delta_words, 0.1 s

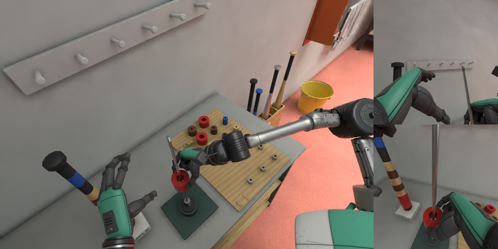R -81 571 286, -41 84 -36, -64 1 77, 32, tips 15 15 125, 15 79 125, 7 45 62, -10 43 56, -22 42 51. L -164 427 223, 21 44 87, 46 75 -48, 96, tips 15 12 123, 21 -106 124, 4 -106 125, -13 -107 122, -28 -104 102. Base. Camera 839, -9 75 66, 99 11 0

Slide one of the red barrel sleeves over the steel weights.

R right 1 down 54 tipaway 0 close 15t501519497i501482498m500500500r500500500l500500500 L right 0i500500500m500500500 B500500500
